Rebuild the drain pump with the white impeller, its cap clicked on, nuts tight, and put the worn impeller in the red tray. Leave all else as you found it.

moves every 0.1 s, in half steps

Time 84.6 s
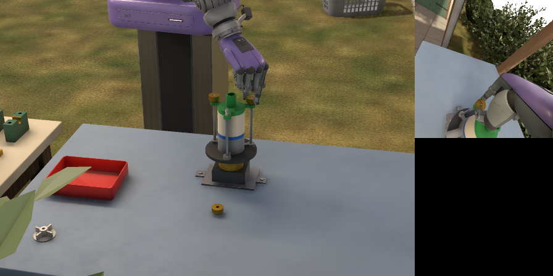C528 R518640557499600500571501430002t516532622i516564623m507532572r492528566l483531557e490589600

R498496501501388498500t500516495i503483496m500500498r500500498
R497496503501434498500t501506498i500495499m500500501r500499500
R497498503502488499500t501501499i499501500r500500501l500499501
R497498505502548499500t500500499i499502500
R499498504502592501500i499501500
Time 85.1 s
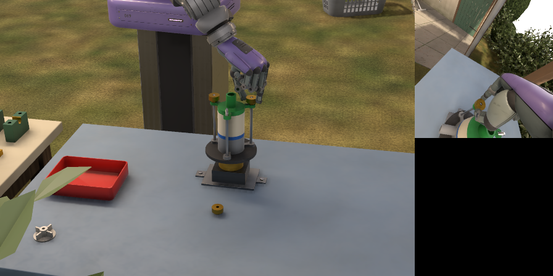C528 R518640557500600500582500443005t516530622i516567623m507532572r492528567l483530558e485589592

R499498504500614500500t500499500i499501500
R499498504500618500500t500498500i499502500
R499498504499618502500t500496500i500504500
R501498502499618502500t500497500i500503500
R500498500497620503500
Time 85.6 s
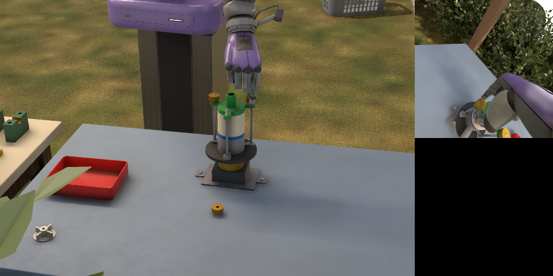C528 R518640558501600501494501400010t516526622i515570623m507532573r492528567l483530558e502589607

R498498499497622503500t499502500i500496499m499504514r500503511l499502513
R498496499499620504500t499505500i500495500
R498496499499614502500i500497500
R500496500499578504500t500504500m500502504
R498498501501538504500t501500500i500497500
